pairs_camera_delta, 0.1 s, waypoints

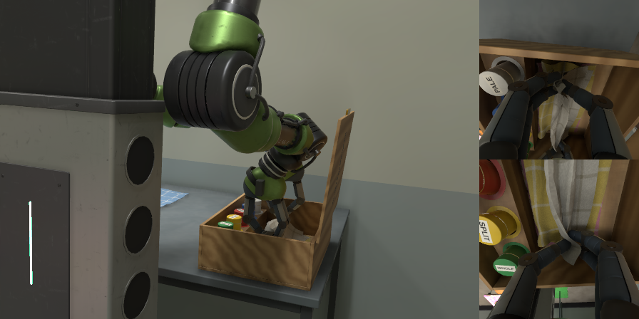R 46 166 931, -6 98 18, 94 12 -31, 0, tips 0 9 139, 12 21 145, -12 21 145. L 110 136 1110, -6 98 18, 94 11 -31, 0, tips 0 7 141, 12 -6 144, -12 -5 145. Base. Camera 1200, 5 -98 -18

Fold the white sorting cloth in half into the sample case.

R: rotation rx=-0.1 ry=+0.1 rz=-0.5 grip=+26 thumb thumb_x=+0 thumb_y=-33 thumb_z=+6 index index_x=+0 index_y=+0 index_z=+1 middle middle_x=+0 middle_y=+1 middle_z=+1 | L: position x=+0 y=+0 z=+0 rotation rx=-0.1 ry=+0.0 rz=-0.1 grip=+29 thumb thumb_x=+0 thumb_y=+16 thumb_z=+4 index index_x=+0 index_y=-16 index_z=+3 middle middle_x=+0 middle_y=-18 middle_z=+1 | base forward=+0 left=+0 turn_left=+0.0
